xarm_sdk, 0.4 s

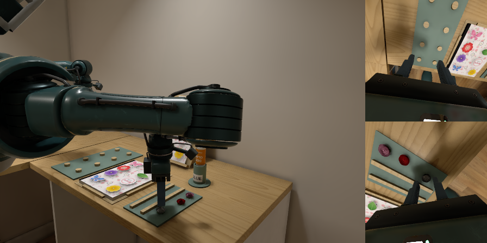R 339 -258 47, 1 -1 -100, -72 -69 0, 34. L 420 230 170, 0 -1 -100, -1 -100 1, 57. Base. Camera -149 -717 419, 76 61 -23, 63 -78 2
right.set_servo_cartesian([339.3, -257.8, 46.6, -179.8, -0.7, -46.1])
right.set_gripper_position(266)
left.set_servo_cartesian([420.3, 230.4, 170.3, 179.5, 0.0, -0.4])
left.set_gripper_position(443)
base.move(0.0, 0.0, 0.0)

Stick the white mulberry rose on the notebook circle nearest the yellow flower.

right.set_servo_cartesian([340.1, -257.3, 37.0, -179.4, -0.5, -59.8])
base.move(-0.2, -0.1, 0.0)
